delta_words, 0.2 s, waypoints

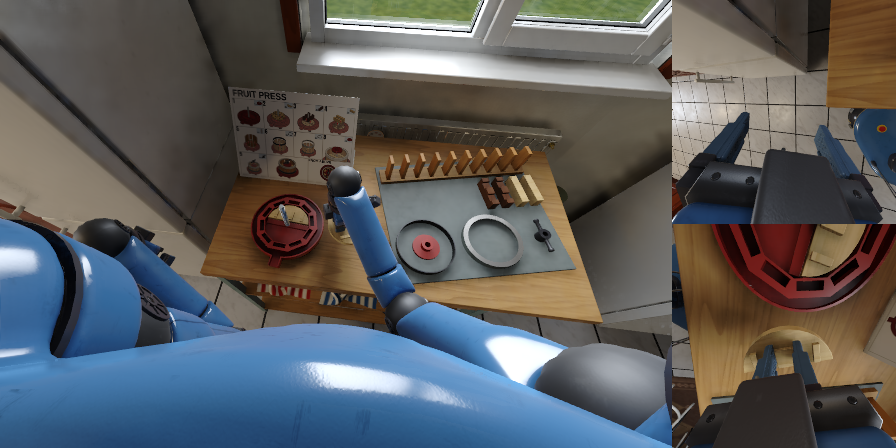R 9 693 376, -4 100 7, -25 -8 97, 26. L -476 618 252, -30 92 27, 87 38 -32, 94. Base. Camera 785, 0 88 48, 100 0 0

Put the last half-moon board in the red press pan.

R left 22 down 1 near 15 ccw 9 tipright 1 close 26 L right 0 B500500500
